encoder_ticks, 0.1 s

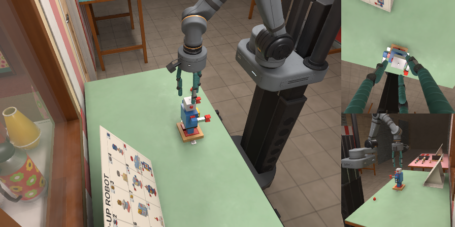R joints -62 69 17 122 -12 47 102, 431 106 230, 1 0 -100, 86 -51 1, 63. Torso joints 836. Base. Camera 696 818 881, -18 -69 -71, -96 27 -3
1338,2830,2238,3441,1908,2579,3212,63,836,0,0,2048

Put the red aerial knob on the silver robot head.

1358,2806,2187,3409,1878,2679,3186,63,836,0,0,2048
